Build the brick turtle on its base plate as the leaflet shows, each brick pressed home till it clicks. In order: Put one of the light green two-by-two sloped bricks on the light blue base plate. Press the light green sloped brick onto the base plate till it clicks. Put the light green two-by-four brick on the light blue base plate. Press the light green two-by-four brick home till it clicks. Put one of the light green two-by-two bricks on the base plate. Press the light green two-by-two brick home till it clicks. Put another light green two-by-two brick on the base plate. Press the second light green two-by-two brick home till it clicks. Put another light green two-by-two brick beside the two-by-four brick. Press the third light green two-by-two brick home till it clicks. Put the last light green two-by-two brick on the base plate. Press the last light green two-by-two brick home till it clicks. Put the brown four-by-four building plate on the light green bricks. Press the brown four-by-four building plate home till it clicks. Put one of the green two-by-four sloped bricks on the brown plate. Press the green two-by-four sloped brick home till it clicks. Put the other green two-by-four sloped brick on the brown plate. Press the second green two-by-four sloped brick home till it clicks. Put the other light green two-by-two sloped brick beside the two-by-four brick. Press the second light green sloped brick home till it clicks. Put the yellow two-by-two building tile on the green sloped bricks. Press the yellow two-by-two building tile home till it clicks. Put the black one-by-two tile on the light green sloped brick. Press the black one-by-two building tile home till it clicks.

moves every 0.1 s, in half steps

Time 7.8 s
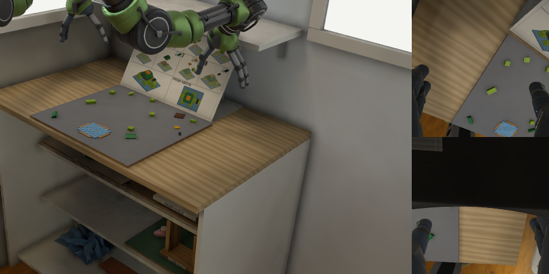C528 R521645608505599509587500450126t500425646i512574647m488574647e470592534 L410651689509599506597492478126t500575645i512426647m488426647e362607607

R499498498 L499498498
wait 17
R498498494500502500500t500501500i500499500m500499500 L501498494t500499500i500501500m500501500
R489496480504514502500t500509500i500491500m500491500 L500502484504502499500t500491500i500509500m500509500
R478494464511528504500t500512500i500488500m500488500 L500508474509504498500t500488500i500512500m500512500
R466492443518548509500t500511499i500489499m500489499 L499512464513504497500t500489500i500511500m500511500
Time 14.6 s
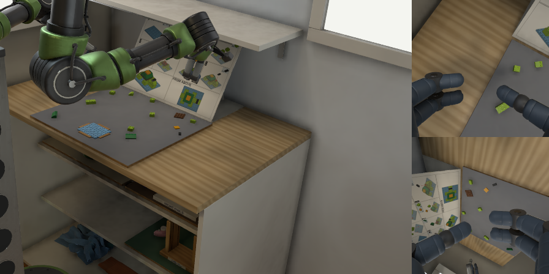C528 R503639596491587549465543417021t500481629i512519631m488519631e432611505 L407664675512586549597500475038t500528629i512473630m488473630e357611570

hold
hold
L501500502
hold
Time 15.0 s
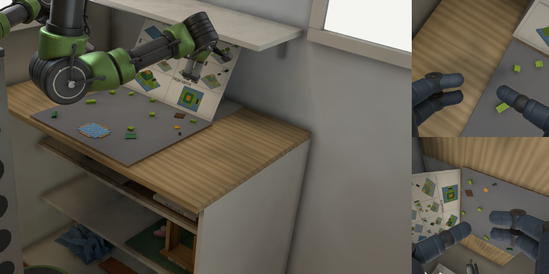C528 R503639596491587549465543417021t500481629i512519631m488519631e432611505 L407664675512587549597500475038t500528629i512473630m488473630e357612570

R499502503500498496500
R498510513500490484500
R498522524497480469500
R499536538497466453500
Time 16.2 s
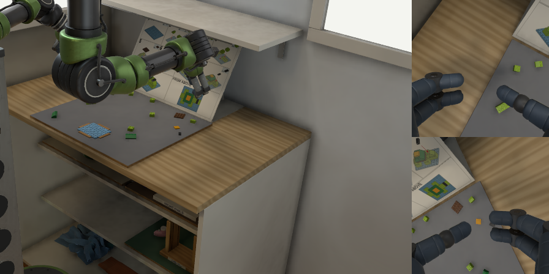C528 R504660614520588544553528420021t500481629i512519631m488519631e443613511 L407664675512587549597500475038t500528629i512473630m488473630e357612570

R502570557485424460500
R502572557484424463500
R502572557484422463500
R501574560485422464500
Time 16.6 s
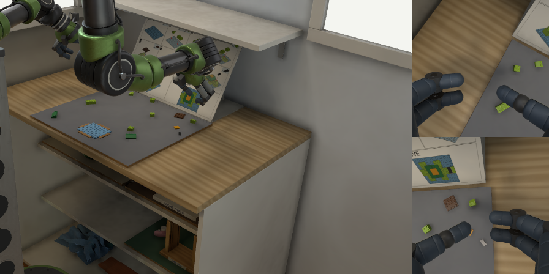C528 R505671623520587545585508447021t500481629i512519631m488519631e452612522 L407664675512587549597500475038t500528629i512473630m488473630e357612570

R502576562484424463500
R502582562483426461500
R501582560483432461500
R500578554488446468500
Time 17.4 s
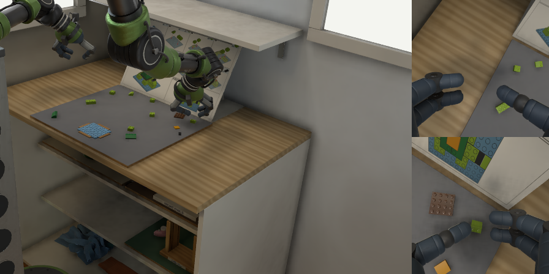C528 R505691638521587545597478497021t500481629i512519631m488519631e466606545 L407664675512587549597500475038t500528629i512473630m488473630e357611570

hold
hold
hold
R498514501
R497526502
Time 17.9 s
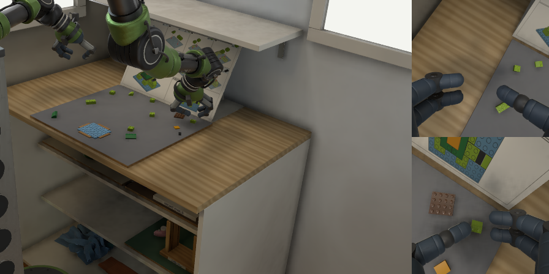C528 R505691638521587545597478497021t500481629i512519631m488519631e467606545 L407664675512587549597500475038t500528629i512473630m488473630e357611570

R496532500
R497528499
R499518498
R499510498
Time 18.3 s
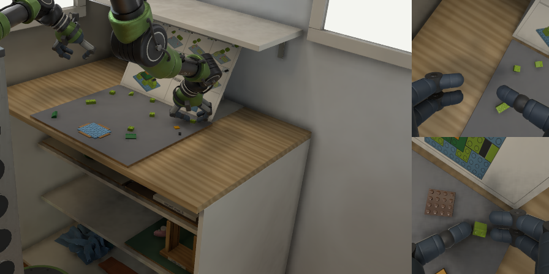C528 R505696638521587545597478497020t500481629i512519631m488519631e468605548 L407664675512587549597500475038t500528629i512473630m488473630e357611570

hold
hold
hold
Rt500502502i500496500m500496500
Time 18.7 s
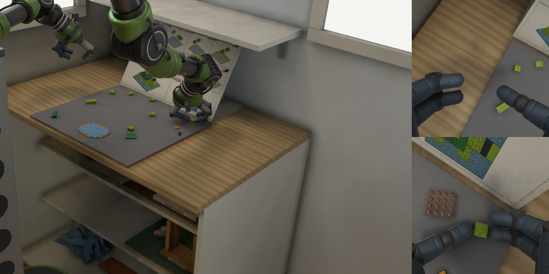C528 R505696638521587545597478497019t500482628i512518631m488518631e468604548 L406664675512587549597500475038t500528629i512473630m488473630e357611570

Rt500503501i500495500m500495500
Rt500503501i500495500m500495500
Rt500504501i500495500m500495500
Rt500499501i500499500m500499500
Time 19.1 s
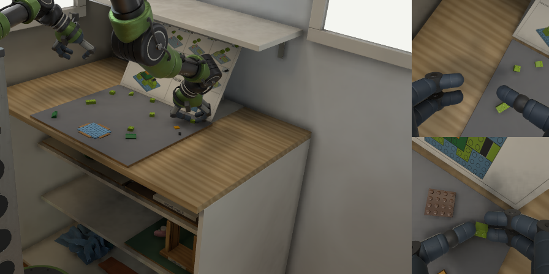C528 R505696638521587545597478497010t500486629i512513631m488514631e468604548 L406664675512587549597500475038t500528629i512473630m488473630e357611570

Rt500501500i500499499m500498499
Rt500500499
R499494498t500502499i500498499m500497499
R500486496
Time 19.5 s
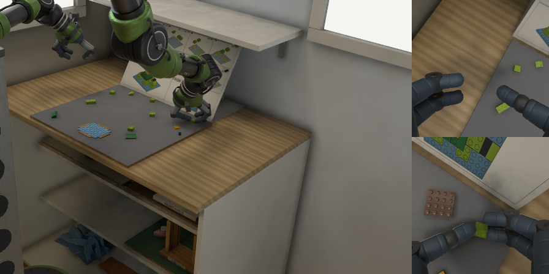C528 R505696638521587545597478497009t500486628i512512630m488514631e468604548 L407664675512587549597500475038t500528629i512473630m488473630e357611570

R498476497
R495470496500498500500t500501500m500498499
R473472490497490499500
R446478484495480499500i500501500
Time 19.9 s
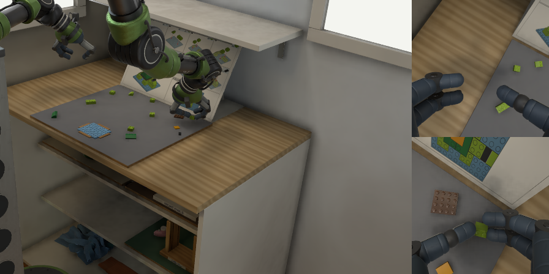C528 R504693638521587545597478498009t500486629i512511630m488514631e467606546 L407664675512587549597500475038t500528629i512473630m488473630e357611570

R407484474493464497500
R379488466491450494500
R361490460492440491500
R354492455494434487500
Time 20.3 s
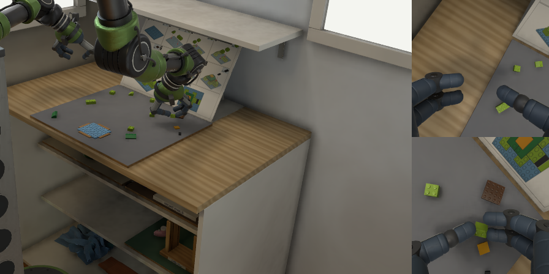C528 R485690633512588546594475524009t500486629i512512630m488514631e460609540 L407664675512587549597500475038t500528629i512473630m488473630e357611570

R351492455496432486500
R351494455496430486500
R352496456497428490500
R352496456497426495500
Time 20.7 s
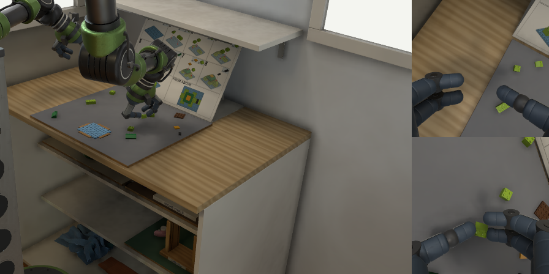C528 R462690626501589546576469557009t500486629i512512630m488513631e452611532 L406664675512587549597500475038t500528629i512473630m488473630e357611570

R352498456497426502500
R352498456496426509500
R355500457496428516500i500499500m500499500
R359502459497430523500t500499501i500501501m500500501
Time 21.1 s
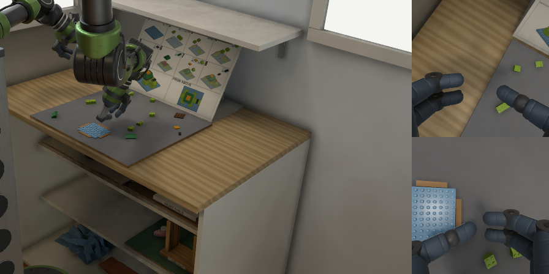C528 R442690621484589542553472580007t500487628i512512630m488512630e449612529 L406664675512587549597500475038t500528629i512473630m488473630e357611570

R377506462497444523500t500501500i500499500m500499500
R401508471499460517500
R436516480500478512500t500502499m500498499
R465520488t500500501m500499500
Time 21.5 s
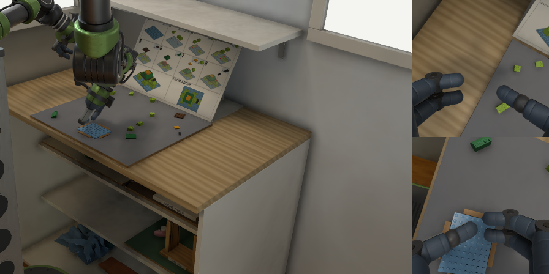C528 R424691616465587535533477591006t500488628i512511630m488511630e447612530 L406664675512587549597500475038t500528629i512473630m488473630e357612570

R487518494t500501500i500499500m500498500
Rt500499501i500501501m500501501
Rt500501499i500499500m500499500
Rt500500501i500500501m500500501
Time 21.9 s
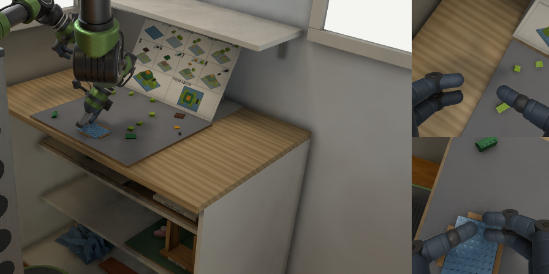C528 R423693615463586534533478592005t500488629i512511630m488510630e447611531 L406664675512587549597500475038t500528629i512473630m488473630e357612570

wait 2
R499478498t500499500i500501500m500502500
R503458498t500492500i500508500m500508500
R526448493501502495500
R557452489504504488500i500506500
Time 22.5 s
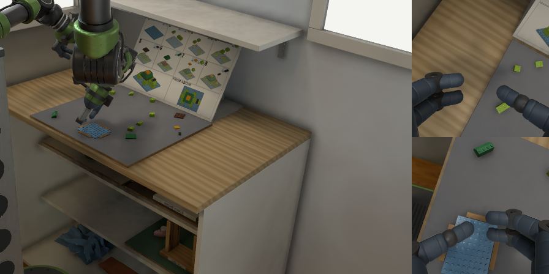C528 R424689615464587535533477592016t500482630i512516631m488516631e447612529 L406664675512587549597500475038t500528629i512473630m488473630e357611570

R596460484508506479500t500498500
R628466479513508471500
R647472477513508464500
R657476473514510461500
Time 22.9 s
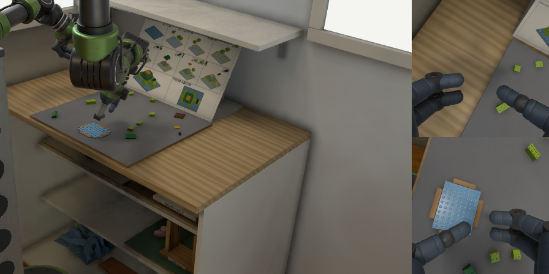C528 R441683613476588540533468589021t500480630i512519631m488518631e448613522 L406664675512587549597500475038t500528629i512473630m488473630e357611570

R660478475516510460500
R659480474516510460500
R638484477513508467500
R612488481509506476500
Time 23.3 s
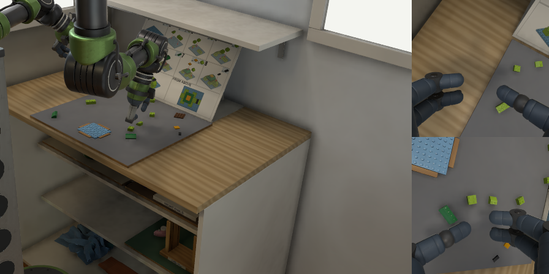C528 R463680610493588547530457585021t500480630i512519631m488518631e447613516 L407664675512587549597500475038t500528629i512473630m488473630e357612570

R572492487505504485500
R540496492
hold
hold
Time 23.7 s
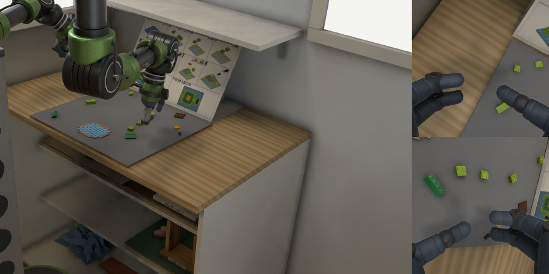C528 R475679608501587550528452583021t500480630i512519631m488518631e447613515 L407664675512587549597500475038t500528629i512473630m488473630e357612570

hold
hold
R492500510491512501500
R486500520481524504500
R479508534467540508500
